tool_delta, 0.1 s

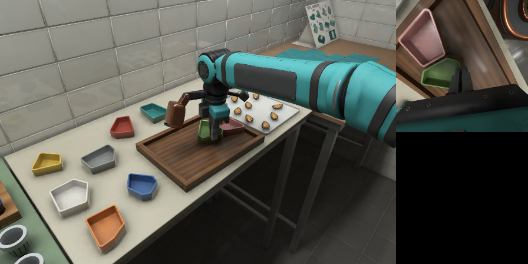R 51 494 701, 0 100 0, 32 0 -95, 4. Camera 539, 0 57 82, 100 0 0

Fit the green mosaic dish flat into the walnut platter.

R500500506500500500496
